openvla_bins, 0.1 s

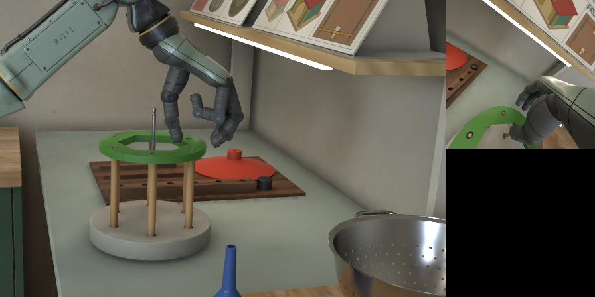R -42 -24 1093, -8 97 25, 99 5 12, 44, tips 19 25 148, 31 88 150, 9 87 150, -13 49 79. Base. Camera 436, 5 -97 -25

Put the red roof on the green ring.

128 121 126 128 128 128 99 128 128 128 128 128 128 128 128 128 128 128 129 128 128 128
